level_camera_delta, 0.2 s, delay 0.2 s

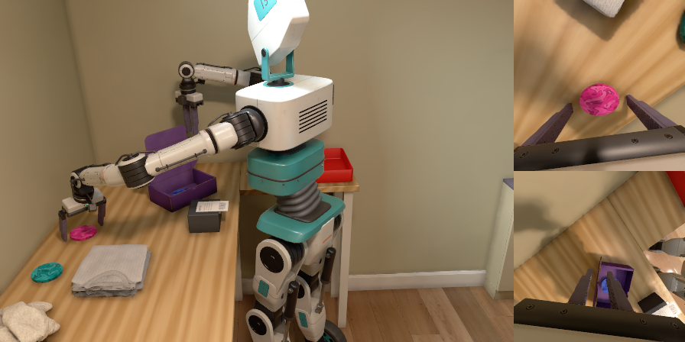R -297 635 1859, 0 100 0, 72 0 -70, 34. L -659 850 1433, -28 92 27, -70 0 -72, 128. Base. Camera 873, -1 41 91, 100 4 0

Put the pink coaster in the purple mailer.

R501500500 L500505500500500500460 B500500500
